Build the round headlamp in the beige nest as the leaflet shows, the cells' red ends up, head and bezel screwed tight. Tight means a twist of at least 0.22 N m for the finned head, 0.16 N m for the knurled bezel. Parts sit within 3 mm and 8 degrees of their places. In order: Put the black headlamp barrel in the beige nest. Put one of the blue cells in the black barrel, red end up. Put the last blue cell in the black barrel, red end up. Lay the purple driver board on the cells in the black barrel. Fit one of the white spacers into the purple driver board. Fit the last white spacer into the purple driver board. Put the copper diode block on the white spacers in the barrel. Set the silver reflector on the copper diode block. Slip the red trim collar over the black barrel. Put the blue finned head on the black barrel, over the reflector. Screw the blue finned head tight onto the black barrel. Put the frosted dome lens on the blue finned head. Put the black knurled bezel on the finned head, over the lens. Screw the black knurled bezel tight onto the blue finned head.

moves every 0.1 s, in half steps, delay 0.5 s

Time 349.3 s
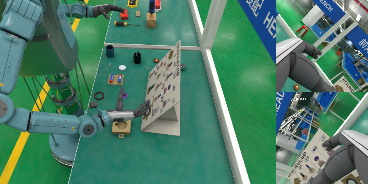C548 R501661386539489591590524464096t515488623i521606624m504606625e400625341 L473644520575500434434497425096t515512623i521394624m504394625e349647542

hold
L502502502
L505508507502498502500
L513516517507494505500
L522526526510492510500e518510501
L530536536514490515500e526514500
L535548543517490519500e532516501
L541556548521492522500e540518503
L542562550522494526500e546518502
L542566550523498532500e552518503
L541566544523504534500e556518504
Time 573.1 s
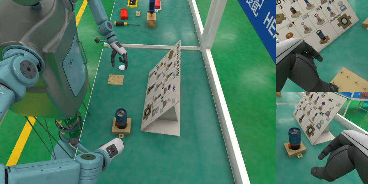C548 R478680339475588541585500553012t516528624i515566625m506543574e415602283 L478703481495594465408509538044t515494624i515413626m506456574e428615554

L493520559491446507500
L493520557493448509500
L496522545495454509500
L499524528497466506500
L501518514498480504500
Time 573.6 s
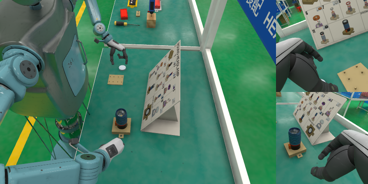C548 R478680339475588541585500553012t516528624i515566625m506543574e415602283 L477707493508590457400508498044t515494624i515413626m506456574e426612554

L502508504
L502502500500498500500
hold
hold
L505510489t500497500i501502500
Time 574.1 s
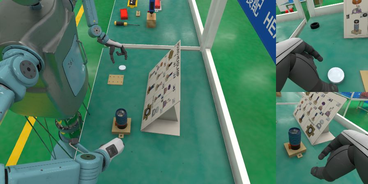C548 R478680339475588541585500553012t516528624i515566625m506543574e415602283 L476713506521588457410501457044t515494624i515413626m506456574e425614554

L510522479t500495500i501504500
L514528477t500495500i500504500
L512528479t500496500i500504500
L509526483t500496500i500504500
L505524488i500505500
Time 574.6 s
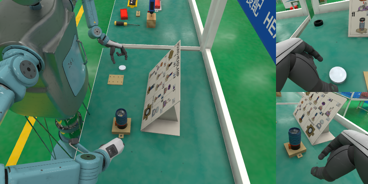C548 R478680339475588540585500553012t516528624i515566625m506543574e415602283 L476714507522588458412500453044t515494624i515413626m506456574e425615554

L503514494t500497500i500505500
Lt500497500i500505500
Lt500496500i500505500
Lt500496500i500505500
Lt500496500i500505500
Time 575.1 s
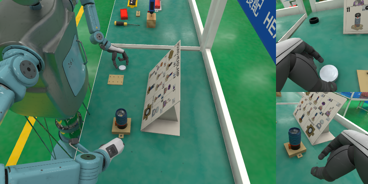C548 R478680339475588540585500553012t516528624i515566625m506543574e415602283 L479720501522588457412500453036t515488624i515418626m506456574e426624552

Lt500496500i500506500
Lt500498500i500503500
L500496498t500494499i500506499m500500499
L500490500t500490498i501510497m500500497
L502478496t500489498
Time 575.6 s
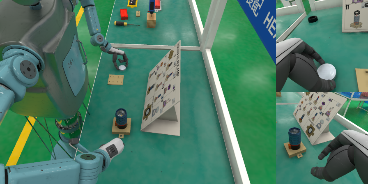C548 R478680339475588540585500553012t516528624i515566625m506543574e415602283 L480722501522588457412500453027t515483624i515426626m506456574e426626551

L503466486500504500500t501488498i501511498m500500497
L507460465500510500500m500500497
L513460441500516500500m500500497
L517462420500522500500i501511498m500500497
L520464406500526500500
L521466400500528500500m500500497
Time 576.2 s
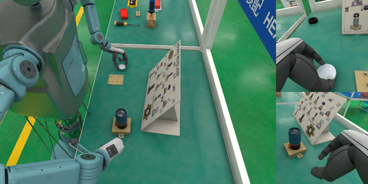C548 R478680339475588540585500553012t516528624i515566625m506543574e415602283 L480719500522588458411500454025t515482624i515428625m506456571e426625552

L521466400498528500500
L521466400498528500500
L521464400500528500500m500500497
L521464398500528498500
L521466398500528498500
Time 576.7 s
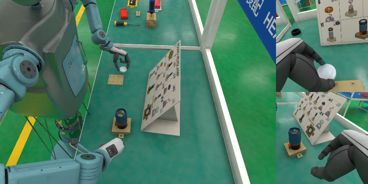C548 R478680339475588540585500553012t516528624i515566625m506543574e415602283 L483709481514588455405500470024t515482624i515428625m506456567e428626551

L519466400500528500500
L519466400500528500500
L519466398500528500500
L517468396500530500500e580526432
L513468396500530500500e580516428
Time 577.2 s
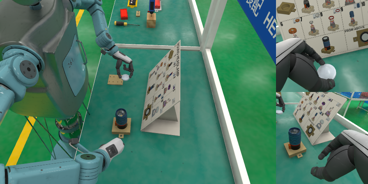C548 R478680339475588540585500553012t516528624i515566625m506543574e415602283 L488700454503588452400500495024t515482624i515428625m506456563e437639545

L511470397500528500500e575512423
L503474395498528500500e567510418
L492478394498528500500e560506414
L481486399500528500500
L472494408500526500500
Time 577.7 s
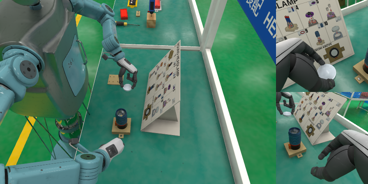C548 R478680339475588540585500553012t516528624i515566625m506543574e415602283 L492691427490588453402500521024t515482624i515428625m506456563e456650529

L471508426500520500500
L480518452498514500500
L488520475
L495512490
hold
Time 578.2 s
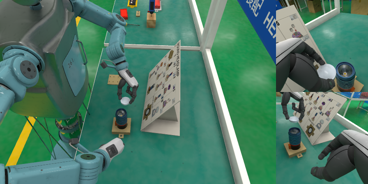C548 R478680339475588540585500553012t516528624i515566625m506543574e415602283 L490686400478588458411499545024t515482624i515428625m506456563e473652507

hold
hold
L502504500502500502500
L504510500502500504500
L504514500502500504500
